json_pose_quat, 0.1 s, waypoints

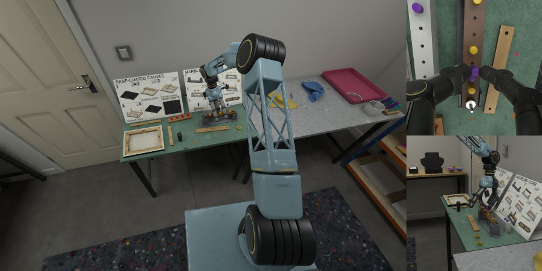R 849 -14 125, -10 -19 -98, -99 -9 12, 9, tips 0 -16 176, 30 109 168, 0 16 178, -30 110 168. Camera 14 193 955, 60 -8 -80, -14 -99 0
{"arm": {"position": [0.849, -0.014, 0.125], "rotation": [0.104, 0.739, -0.666, 0.027], "gripper": 0.009, "thumb": [0.000, -0.016, 0.176], "index": [0.030, 0.109, 0.168], "middle": [0.000, 0.016, 0.178], "ring": [-0.030, 0.110, 0.168]}}

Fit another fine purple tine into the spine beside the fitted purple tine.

{"arm": {"position": [0.848, -0.015, 0.105], "rotation": [0.099, 0.739, -0.666, 0.032], "gripper": 0.000, "thumb": [0.000, -0.012, 0.175], "middle": [0.000, 0.010, 0.176]}}
